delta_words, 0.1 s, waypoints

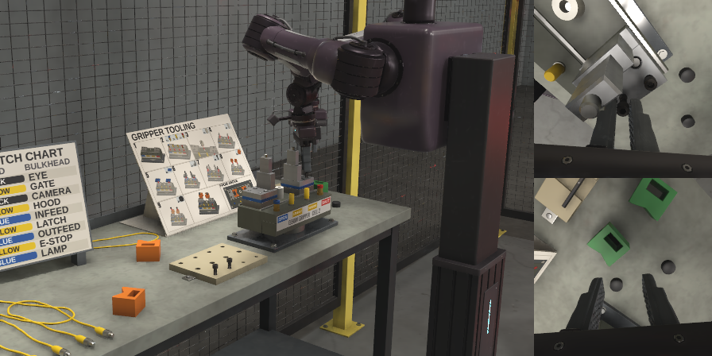R 129 496 2252, 0 100 0, 99 0 13, 38. L 118 503 2044, 9 100 1, -12 0 99, 12. Base. Camera 657, 0 25 97, 100 -1 0

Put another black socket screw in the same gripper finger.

R right 0 tipaway 0 L right 1 down 10 tipaway 0 close 12 B500500500
